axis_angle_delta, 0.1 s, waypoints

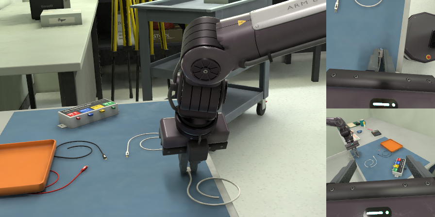R 462 -179 297, 37 89 -26, 92 -40 -4, 110. L 412 299 15, 9 -49 -86, -98 -18 0, 9. Camera 428 1053 400, 3 -94 -34, -100 -2 -4

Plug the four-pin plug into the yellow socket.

right position: 0.0 0.1 0.0
left position: 0.0 -1.0 3.0; rotation: 0.49 0.07 0.87 0.1; gripper: 0.0
